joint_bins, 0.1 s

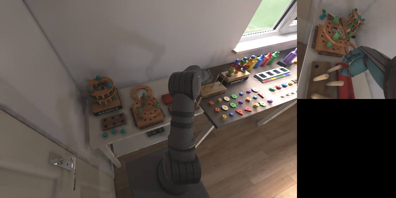R joints 16 41 -38 91 64 77 -127, 437 -224 146, 0 0 -100, 64 77 0, 22, tips 13 22 104, 20 57 105, 5 56 105. Torso joints 575. Base. Camera 12 132 744, 61 -22 -76, -34 -94 0

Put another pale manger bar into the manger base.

130 131 130 128 130 126 125 64 128 122 129 129 130 129 128 131 129 128 128 128 128
